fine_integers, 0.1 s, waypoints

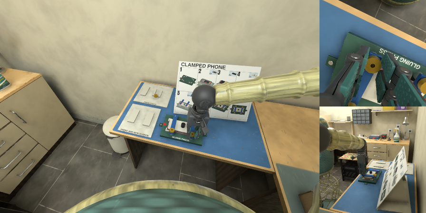R 495 -159 68, 1 0 -100, 13 99 0, 22. Base. Head 0 46. Camera 131 -1 622, 70 0 -72, 0 -100 0
49543,-15861,6827,1969,31291,38,2245,0,0,0,-2,7983

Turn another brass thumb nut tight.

49556,-15860,6834,8800,30182,13,1383,-23,0,4,93,7976
